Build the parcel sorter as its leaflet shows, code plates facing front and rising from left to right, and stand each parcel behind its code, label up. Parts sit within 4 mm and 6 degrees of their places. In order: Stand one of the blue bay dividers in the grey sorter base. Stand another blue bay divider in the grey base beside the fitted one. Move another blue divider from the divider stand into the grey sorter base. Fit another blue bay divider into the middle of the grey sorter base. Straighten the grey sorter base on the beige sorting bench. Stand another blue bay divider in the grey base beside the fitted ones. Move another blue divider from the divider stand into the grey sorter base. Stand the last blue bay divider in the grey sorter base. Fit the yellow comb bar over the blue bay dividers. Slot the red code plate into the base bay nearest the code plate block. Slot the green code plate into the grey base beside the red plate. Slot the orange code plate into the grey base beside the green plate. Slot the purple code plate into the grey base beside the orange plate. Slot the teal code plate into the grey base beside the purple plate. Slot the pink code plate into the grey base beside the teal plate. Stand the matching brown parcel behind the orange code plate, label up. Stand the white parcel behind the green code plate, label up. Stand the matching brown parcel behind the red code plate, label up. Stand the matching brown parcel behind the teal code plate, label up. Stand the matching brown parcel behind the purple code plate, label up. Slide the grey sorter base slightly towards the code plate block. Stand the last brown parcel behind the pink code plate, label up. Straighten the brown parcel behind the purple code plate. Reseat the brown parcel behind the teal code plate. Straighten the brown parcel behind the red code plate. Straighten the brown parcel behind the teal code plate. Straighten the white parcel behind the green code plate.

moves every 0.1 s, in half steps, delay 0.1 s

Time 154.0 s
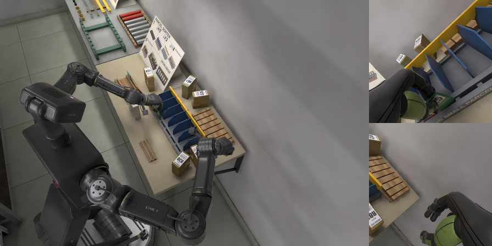C553 R542764406501600501573498569026t515526625i524567625m506567625r490540566l478539559e510716312 L466808501506599512414511449000t515460625i524445625m507445626r490457556l478458551e371740501

L497506505
L495506504
L498508499505500503500
L500512494510502505500
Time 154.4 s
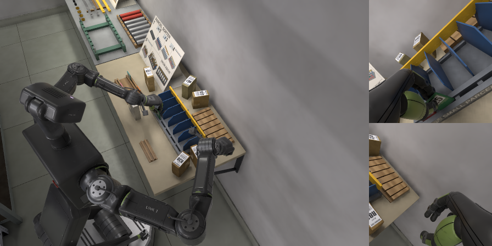C553 R542764406501600501573498569026t515526625i524567625m506567625r490540566l478539559e510716312 L466810501505599513414511450000t515460625i524445625m507445626r490457556l478458551e371741501

L502518487517506509500
L504522484522506512500
L501516489517504507500
L499504496
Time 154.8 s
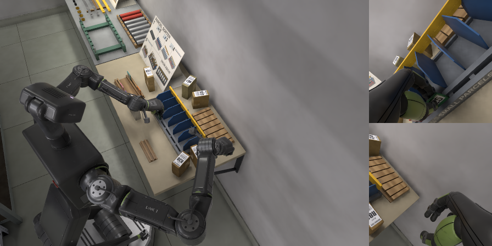C553 R543765405501600501573499569026t515526625i524567625m506567625r490540566l478539559e510716312 L467814499499596526412511454000t515460625i524445625m507445626r490457556l478458551e377744499

hold
hold
L498498501t500490496i499505498m499506497
L498496501t500497499i500502499m500502499e504492501
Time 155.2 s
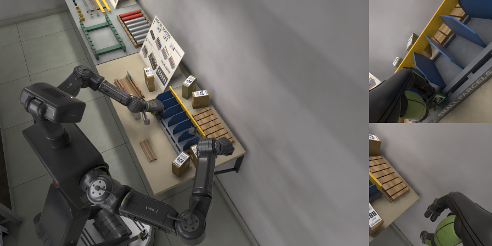C553 R542764405501600501573498569026t515526625i524567625m506567625r490540566l478539559e510716312 L467814499499596526412511454001t515461625i524445625m507446626r490457556l478458551e377744499

Lt500501500i500499500m500499500
L498494499t500503500i500496500m500496500
L498490499t500504500i500495500m500495500
L498482501t500510499i500491500m500491499r500501502l500501504
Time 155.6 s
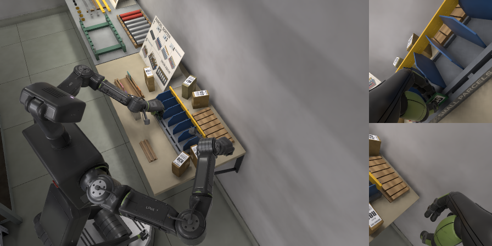C553 R542765406501600501573498569026t515526625i524567625m506567625r490540566l478539559e510716312 L467813499499596526412511454007t515464625i524441625m507442626r490457556l478458551e377743500

L496468499t500507499i500495500r500502506l500501503
L492452502t500504500m499496500r500501504l501502506
L482440522500498500500l500501503
L467442543501498498500r500500502l500500503
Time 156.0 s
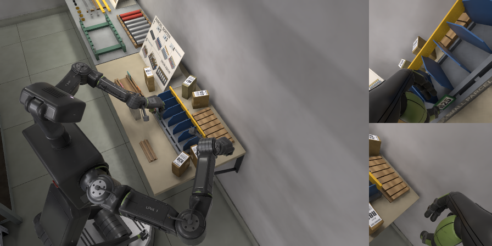C553 R542765405501600501573499569026t515526625i524567625m506567625r490540566l478539559e510716312 L465804501499596526412511454020t515471624i524436625m506435625r490459561l478460556e374738501

L450464571501498498500m500501500l500500502e438468510
L436488592501496498500r500500502
L430496600501494498500r500500502
L430498600501494498500r500500502l501500501
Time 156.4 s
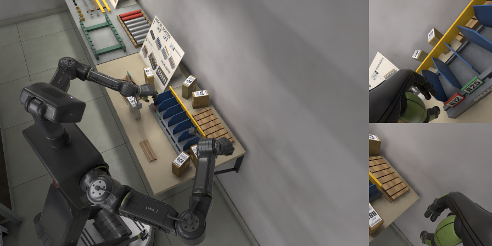C553 R542764406501600501573498569026t515526625i524567625m506567625r490540566l478539559e510716312 L452799520500596527414514452019t515470625i524436625m506436625r490459563l478460558e358733502

L430498600503496495500r500500502
L431498598503496495500e446484493
L438498592r500501501l500500501
L446500579501496498500r500501501
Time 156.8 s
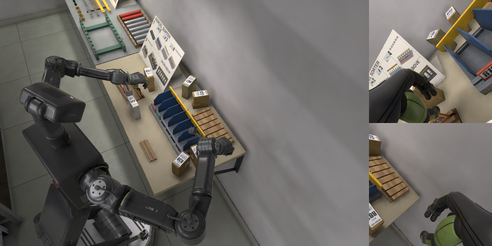C553 R542764406501600501573498569026t515526625i524567625m506567625r490540566l478539559e510716312 L438799541502596529415517449019t515470625i524436625m506436625r490459565l479461559e346731501

L462514549
L482524522
L495516506
hold
